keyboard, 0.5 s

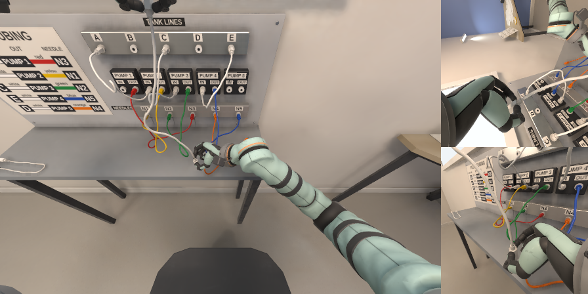R -83 391 262, -70 68 -21, -33 -5 94, 4, tips 15 27 90, 15 49 92, 6 37 55. L -107 38 305, -12 63 77, -99 1 -16, 4, tips 14 -27 90, 15 -49 92, 6 -38 52. Base. Head 0 43. Camera 1367, 0 77 64, 100 0 0

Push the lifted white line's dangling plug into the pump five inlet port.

R> d87 r45 s8 i9 q13 l12 x4 middle 0 0 -1 L> d14 f34 w9 k7 e3 l4 x4
